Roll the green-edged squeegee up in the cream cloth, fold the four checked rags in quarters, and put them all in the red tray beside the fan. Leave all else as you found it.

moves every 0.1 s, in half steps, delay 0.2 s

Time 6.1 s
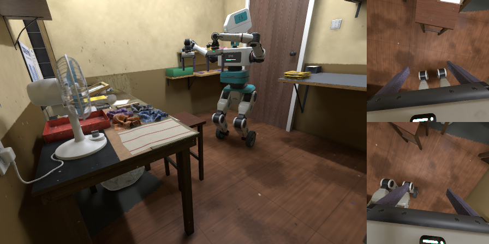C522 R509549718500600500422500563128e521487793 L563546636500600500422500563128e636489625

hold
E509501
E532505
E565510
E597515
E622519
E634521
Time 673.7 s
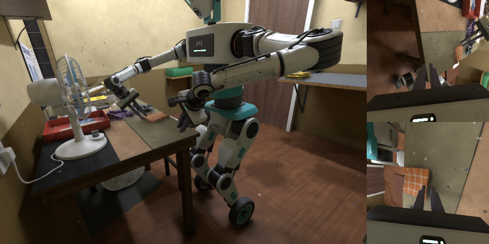C522 R433589497543586527427551454017e432518547 L491576418470577557457436564012e583505369

R484472498485496522500
R488474504485492522500
R490478505483490521500
R492478505483490521500
R493476508483490521500e506478547
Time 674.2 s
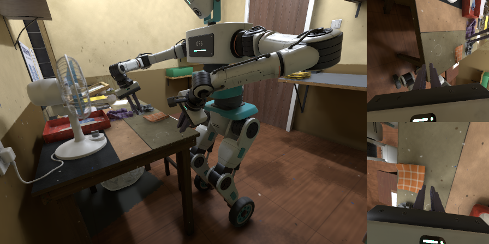C522 R428582496522596516420527446017e432513558 L491576418470577557457436564012e583505369

R493476506484492520500
R494482504488494515500
R494488504492494510500
R497494501
R500498500
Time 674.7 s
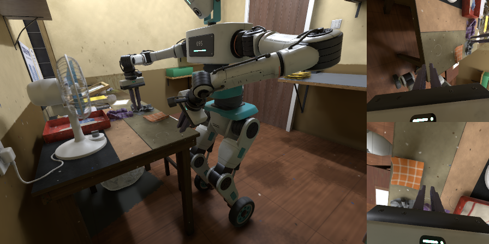C522 R426576497503600502422503437017e434509570 L491576418470577557457436564012e583505369

hold
hold
R499502504496498505513 L496500509499504504538
R498502506489496511500 L491500518495508507500
R498504510484494515500 L486500527493512508500
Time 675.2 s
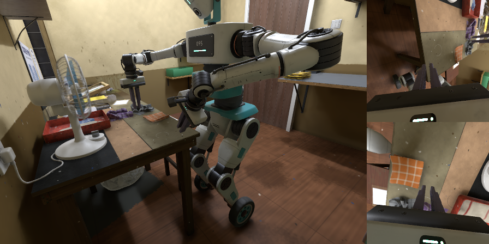C522 R425575497501600501423501436017e434508572 L491576418470577557457436564012e583505369

R500504513479492516500 L482500532490516509500e472496496
R500504513478490518500 L482500536490516509500
R498504512478490519500 L480498535489516511500
R498504510478492518500 L482500536489516511500
R500502513478492518500 L480500535491516512500
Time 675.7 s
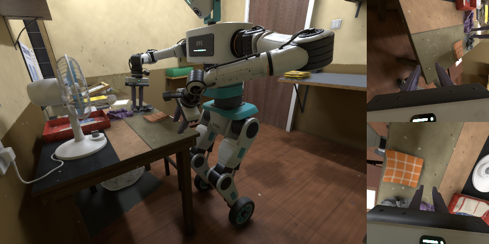C522 R425576500487598485429480433030e440508585 L487576425471578555470438573050e577505368

R500502513478490518500 L480500535492516510500
R500502513478490518500 L482500536490518509500
R500500513478492519500 L480500535489518511500
R500500513478492519500 L480500535489516511500
R500500511478492518500 L482500536489516511500
